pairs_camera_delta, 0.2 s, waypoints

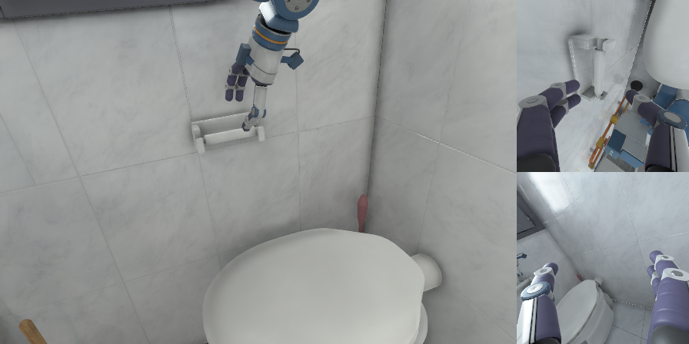R 205 133 -1, 64 -35 68, 73 57 -39, 126, tips 0 -75 146, 12 74 147, -12 74 147. L -34 -126 593, -34 59 73, 32 80 -50, 65, tips 0 41 145, 12 -41 147, -12 -40 147. Camera 526, -9 -88 -47

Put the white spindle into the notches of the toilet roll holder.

R: position x=+0 y=+0 z=+0 | L: position x=+15 y=-15 z=-33 rotation rx=-0.1 ry=+0.0 rz=+0.1 grip=+1 thumb thumb_x=+0 thumb_y=+1 thumb_z=+0 index index_x=+0 index_y=-1 index_z=+0 middle middle_x=+0 middle_y=-1 middle_z=+0
